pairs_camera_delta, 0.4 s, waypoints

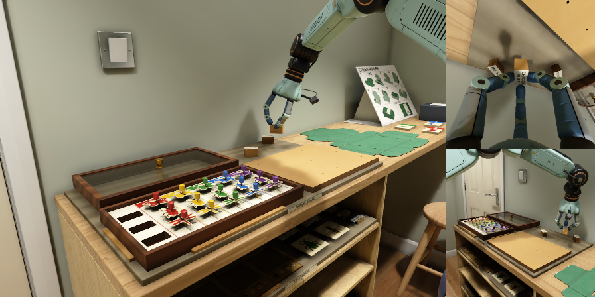R 173 -85 1018, -32 90 29, -69 -1 -73, 20, tips 0 -19 146, 16 11 146, -12 7 144. Base. Camera 291, -3 -96 -27

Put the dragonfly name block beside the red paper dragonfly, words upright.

position x=-37 y=+10 z=-77 rotation rx=+1.3 ry=+16.3 rz=+2.6 grip=-15 thumb thumb_x=+0 thumb_y=+4 thumb_z=-1 index index_x=-2 index_y=-5 index_z=-1 middle middle_x=-1 middle_y=+0 middle_z=+1
